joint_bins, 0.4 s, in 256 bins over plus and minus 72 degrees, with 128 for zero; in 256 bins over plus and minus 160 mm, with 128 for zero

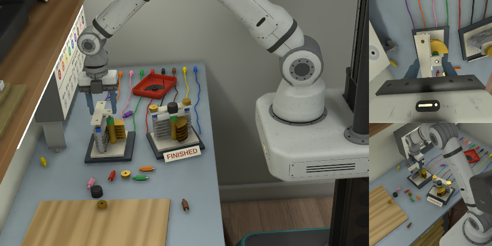R joints 8 39 94 1 47 -97, 633 -81 144, 0 1 -100, -100 3 0, 57. Torso joints 490. Base. Camera 374 1312 924, 1 -85 -52, -100 3 -6

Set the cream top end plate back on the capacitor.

128 129 128 128 126 128 119 128 128 128 128
